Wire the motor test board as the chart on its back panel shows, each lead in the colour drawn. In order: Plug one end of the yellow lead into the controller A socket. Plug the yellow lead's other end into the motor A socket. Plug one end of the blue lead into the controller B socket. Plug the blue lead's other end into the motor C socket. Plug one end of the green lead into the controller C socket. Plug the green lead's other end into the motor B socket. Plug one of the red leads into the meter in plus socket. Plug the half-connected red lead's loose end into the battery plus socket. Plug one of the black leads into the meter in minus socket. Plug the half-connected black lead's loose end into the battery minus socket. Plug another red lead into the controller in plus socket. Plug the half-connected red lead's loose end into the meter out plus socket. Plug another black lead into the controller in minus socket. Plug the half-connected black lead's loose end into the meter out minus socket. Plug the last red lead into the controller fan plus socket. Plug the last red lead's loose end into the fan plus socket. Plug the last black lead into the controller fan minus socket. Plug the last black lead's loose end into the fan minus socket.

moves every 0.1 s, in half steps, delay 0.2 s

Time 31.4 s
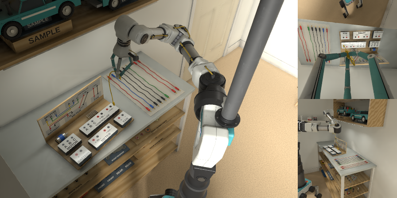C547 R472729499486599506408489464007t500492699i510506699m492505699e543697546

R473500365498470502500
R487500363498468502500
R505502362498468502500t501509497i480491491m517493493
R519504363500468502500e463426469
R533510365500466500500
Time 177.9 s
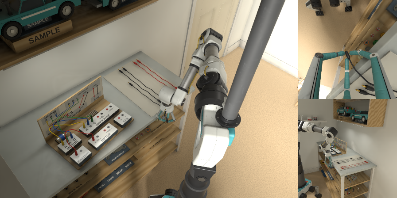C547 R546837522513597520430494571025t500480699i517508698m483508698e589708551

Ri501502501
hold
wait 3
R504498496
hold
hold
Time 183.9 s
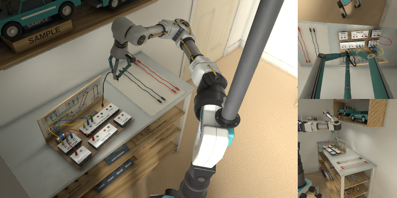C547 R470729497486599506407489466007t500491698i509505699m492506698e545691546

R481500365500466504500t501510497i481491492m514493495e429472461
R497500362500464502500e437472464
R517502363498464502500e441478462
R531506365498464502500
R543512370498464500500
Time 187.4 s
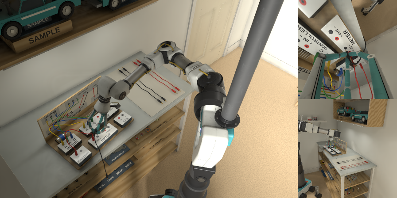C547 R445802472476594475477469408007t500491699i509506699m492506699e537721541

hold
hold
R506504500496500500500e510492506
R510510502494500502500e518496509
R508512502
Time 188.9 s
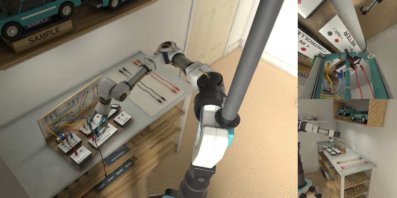C547 R445806472475593472477466409007t500491699i509506699m492506699e538721542

R494498490529500473500t501516493i471485485m524488489
R494498490533500471500t501516494
R496498492535500471500t501516494i472485486
R498498492533500473500t501515494
R500504494525500481500t501515494m524489490
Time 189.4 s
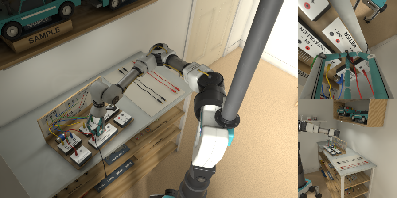C547 R445807472492599490474488404005t500492698i508506699m492505698e524720534

R502510498t501515494
R506516502
R506520504
R506522502
R506520502
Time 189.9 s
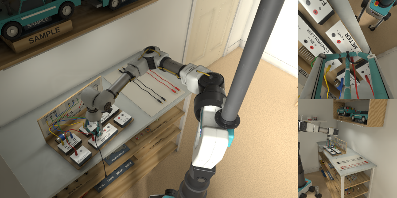C547 R445808472500600500473500404005t500492698i508506699m492505698e516720528

R508524502
R508528502
R506526502
Rt500517493i476485489m523486489
hold
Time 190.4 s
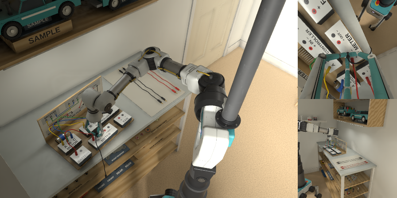C547 R445810472499600500473500404005t500493698i508506698m492505698e517721528

hold
R506510500t500509497i487492495m512493495
R504502500t500500501i499500500m500500501
R504488500500500500500t500499500i501500500m499501500
R506468504500502500500t500498500i501500500m499501500
R521442521502510502500t500497499i501500499m500501499e523468527
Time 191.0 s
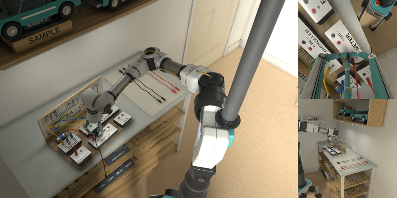C547 R445810472500600500473500404009t500492698i510508699m489506699e517721528

R537422533504522504500t500497500i502501500m500501500e540458542
R553426524506532506500t500490501i508504501m494504500
R562440498506540508500t500487501i510504501m491505501
R563460466506544508500t500489501m492504501
R562472444506546508500m496502500
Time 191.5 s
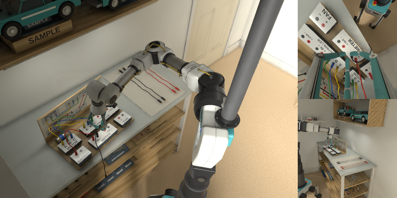C547 R453797477497600503458501409026t500481699i517511699m483510699e523715535

R559482432506546508500m498501500
R555488428506546510500i501500500
R549498426506546510500
R545508426504546512500t500499500
R537518425504546512500
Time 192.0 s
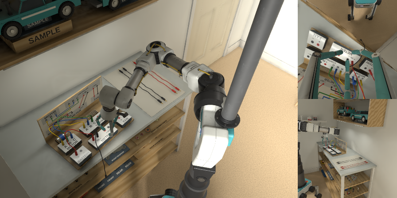C547 R464794464492599509430501429035t500476699i521512699m479512699e522717533

R531526425501546514500e466536461
R527530425501546514500
R527534425501546514500
R527534425501546516500
R525534425501546516500
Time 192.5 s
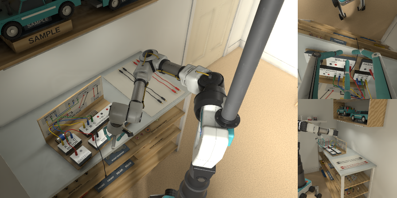C547 R470799449486598515410494456035t500475699i521512699m479512699e513726523

R523538427501546516500
R523546429501546516500e465542433
R521566435501544516500e469536435
R516584443499544516500e478544437
R510606454499540514500e498564446
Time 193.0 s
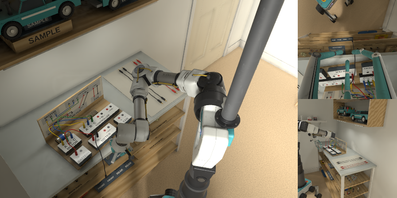C547 R475809435481596522402483488035t500475699i521512699m479512699e505736508

R503622468499536514500e516576455
R499630482499530514500e525572465
R494634492498526512500e531568473
R494636498498522512500e533562475
R492636500498520512500e537564473
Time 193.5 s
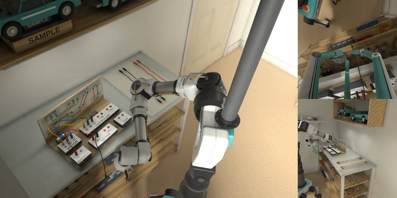C547 R475834429479594528404474514035t500475699i521512699m479512699e506751497

R492632502500520512500e543568470
R492624502500520510500e541564468
R494602502498516508500e533550471
R496576500498512506500e521534479
R498544498
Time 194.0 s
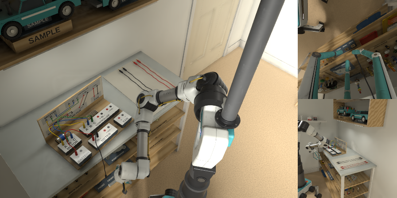C547 R473862429477592531410468528035t500475699i521512699m479512699e514764489

hold
R500502498500500502500
hold
hold
R502498500
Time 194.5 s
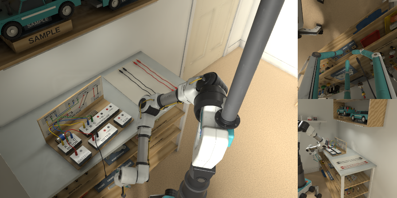C547 R472867429476592531411466531035t500475699i521512699m479512699e515767488

hold
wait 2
R492502508
R481508519504500502500t500505499i493496498m507496498
R465514535506500504500t500501500i499500500m501500500
R454516544506500506500t500507499i491495498m508495498
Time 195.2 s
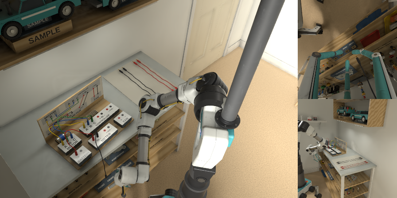C547 R471868431475592531411466531033t500476699i520511699m481511699e515767488

R442512548506500504500t500498501i503502501m497502501e490484510
R436506544e486482507
R443500532502500502500e484482503
R455498520
R474496511
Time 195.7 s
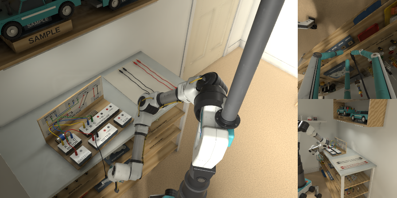C547 R458871441473590534412463529033t500477700i520511699m481511699e513764489

hold
hold
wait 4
R502498496t500505500i496498500m504498500
R504496494
Rt500505500i496498500m504498500
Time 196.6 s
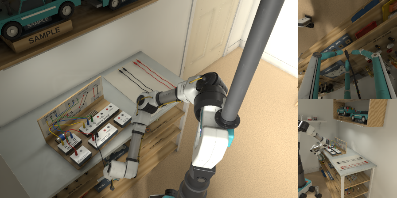C547 R456870442473590534412462529033t500477700i520512699m480511699e513763489

Rt500505500i496498500m504498500
Rt500505500i496498500m503498500
Rt500505500i496498500m503498500
Rt500505500i496498500m503498500
Rt500505500i497498500m503498500
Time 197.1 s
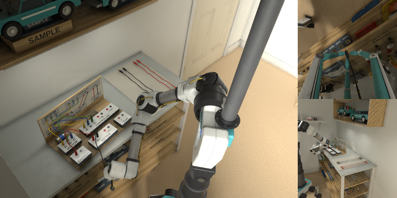C547 R456870441473590534412462529017t500486700i513508699m487508699e513764489

Rt500505500i497498500m503498500
R500498498t500502500i501500500m504498500
Rt500500499m504498500
Rt500506498i494496498m505497498
Rt500510496i486492495m509495496
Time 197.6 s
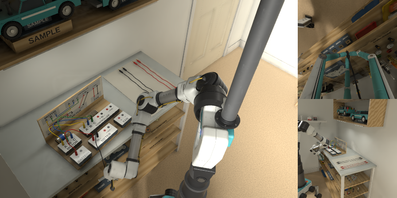C547 R456870441473590534412462529010t500491700i512507700m490506700e512764489

R502498498t500510497i486492495m509495496
hold
Rm509495496
R506492492
R517480483
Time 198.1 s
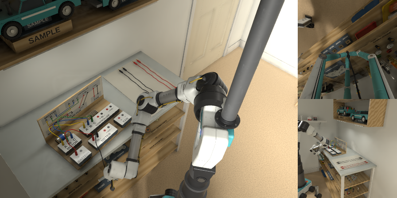C547 R456870441473590534412462529006t500493699i510507699m492505699e513764489

R521454475500496500500
R519420475500492498500e487472524
R509390480498488498500e479456535
R501374486498486496500e474444543
R494366492498486496500t500509497i485491494m511495496e474440543
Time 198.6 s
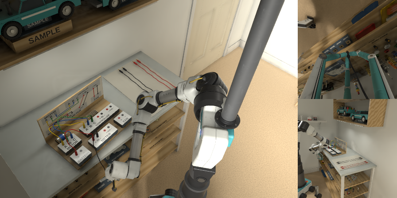C547 R459861438472590533411462527006t500493699i510507699m492505699e511760492

R494364494498484496500t500510496i484490493m512494495e474438541
R492364494498484496500t500512496i482489492m514493494e477436537
R492364494498484496500e477436533
R492364494498484496500e477434529
R492364494498484496500i483489493e479434527
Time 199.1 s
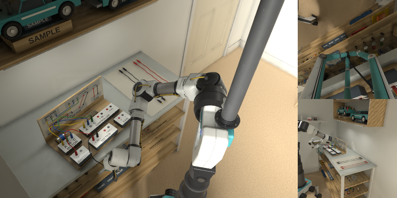C547 R458834436471592528408465517006t500493699i510506699m492505699e506747501

R492364494498484496500e479432525
R490364496498484496500e479430519
R480368499498482494500
R464376511498478494500
R439400526496474492500
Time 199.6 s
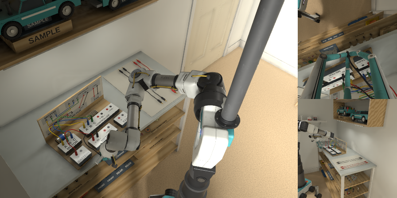C547 R455805434470593522405468506006t500494699i511506699m493505699e502732506

R412434541496470492500
R396472552496470492500
R392502556496472494500e513474529
R406526550496476496500e511490518
R430548539496484498500e510506510
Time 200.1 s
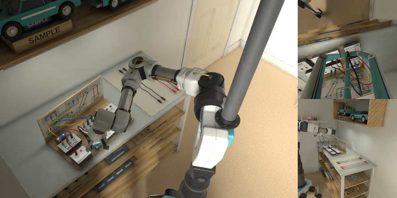C547 R439789441472595514404474488006t500494699i511506699m493505699e502722513

R457558528t501510496i482489492m514493494
R475558519
R490542510
R496524502t500512495i483490493m514491494
hold
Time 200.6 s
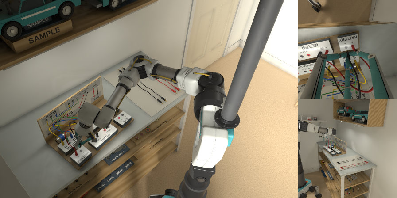C547 R427800449473596509405475480006t500493699i510506699m493505699e504725513

hold
R502498498
Rt500510496i485491494m511493495
R502496498500498500500t500508497i488492495m509494496
hold
hold
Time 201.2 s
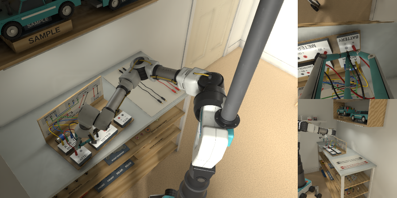C547 R427802449473596509405475480006t500494699i510507699m492505699e504725513

R502498498
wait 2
R506504494498500500500
R512510490496500500500
R510512492
R504510496
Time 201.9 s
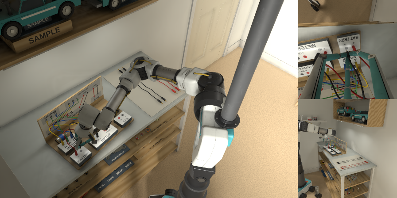C547 R427803449473596508405475479006t500493699i511507699m492505699e504726514

R498506500
R498508500
R498508500
R500508498
hold
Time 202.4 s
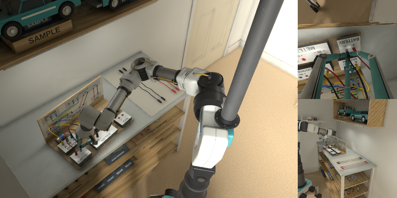C547 R427806449473596507405475480006t500493699i511507699m492505699e505727514

hold
hold
R500500500497500484500
R496500502493500470500
R490498504490502458500
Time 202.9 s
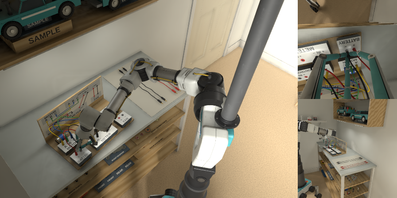C547 R427806449474596507405476480006t500493699i511507699m492505699e505727513

R490500502490500456500
R496502500491500468500
R502508498
R504512498t500510496i486491494m512493495
R504514500t500512496i484490494m513493495
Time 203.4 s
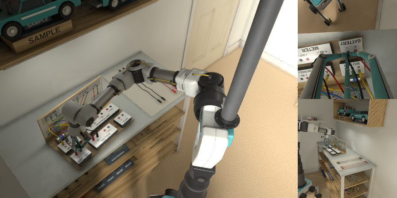C547 R427807449500600500402500481006t500493699i510507699m492504698e499725506

R504512500i483489493m514492494
hold
hold
R504512500t500514495i481487492m517491493
R504516500t500518493i475484489m522488490
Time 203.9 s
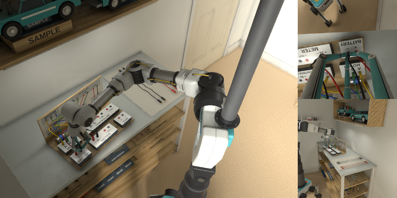C547 R427808449500600500402500481005t500494699i510507699m492504698e499725506

R506522500t500519492i475484488m523487489
R506524500
R506528500e502508498
R506526500e500506498
R506524500i475483488
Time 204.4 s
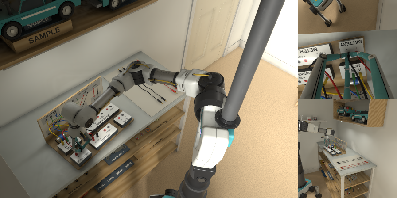C547 R427810449499600500402499481004t500495698i509508699m492503697e499726506

hold
R506524500
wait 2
R506516500t500515494i478484490m520490491
R504510500t500505497i489490495m510496496
R502502500500500500500t500492501i501497500m498503501
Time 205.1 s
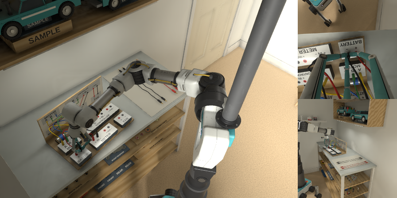C547 R427810449499600500402499481004t500495698i509508698m492503697e499726506

R504492498t500489502i505500501m494505502
R516470497t500488502i505501501m493506502
R532444491t500494501i504500501
R563430484t500499500m498501500
R591430480500502500500i500500501
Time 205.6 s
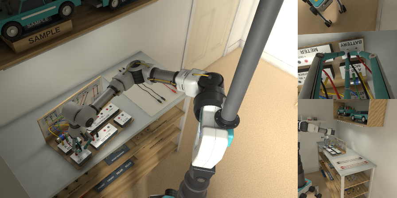C547 R430805448499600499402499481022t500482700i515508700m485509699e500724508

R608432490498506496500i499500500e538474560
R616432505496512492500e545472566
R613434526492518488500e557470574
R610436544489522484500
R602442564489526482500
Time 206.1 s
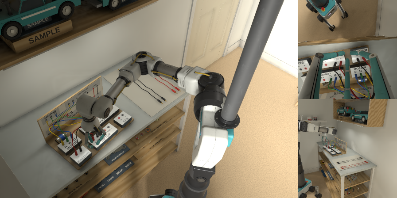C547 R450792448502600497401501486021t500483699i514508700m485509699e508719520

R597450578489526482500
R590464592491524482500
R584476603491522482500
R576486611493522482500
R570494615495520482500
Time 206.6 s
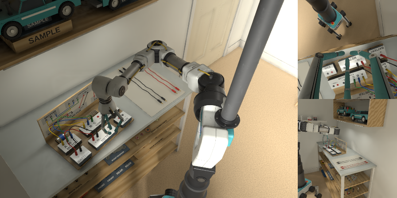C547 R471783464512599488401513504021t500483699i514508700m485509699e528714538

R565496617495518484500
R565498619495518484500
R565498619495518484500e607472538
R565498619495518484500
R565498619495518484500
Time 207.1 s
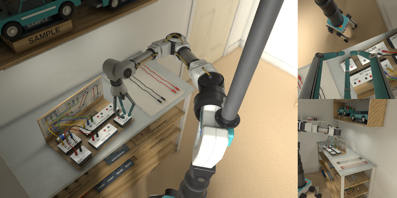C547 R486782489521596480405525517021t500483699i514508700m485509699e551710548

R565498619497518486500
R567500619497518486500
R567498619497518486500
R565498619495518484500
R565498619495518484500
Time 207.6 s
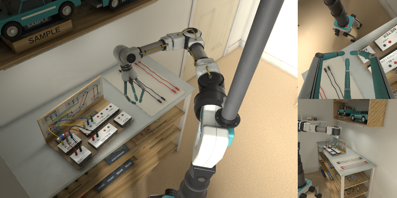C547 R501782515528592473411536528021t500483699i514508700m485509699e570705552

R564500615495518486500
R562498609497516486500
R553498588498514488500
R539498566498510492500
R523498537
